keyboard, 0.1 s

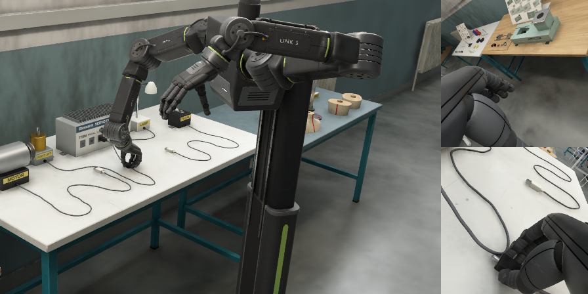R -269 921 2051, -15 98 14, 69 0 73, 13, tips 13 27 104, 17 53 106, 3 53 105, -10 47 103, -23 49 92. L -38 411 1213, 0 100 0, 94 0 35, 81, tips 13 10 103, 18 -89 104, 3 -90 105, -11 -90 102, -24 -88 86. Base. Camera 936, 3 37 93, 100 -9 0

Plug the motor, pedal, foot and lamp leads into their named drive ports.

R> a1 r13 w1 x13 ring 0 -1 -1
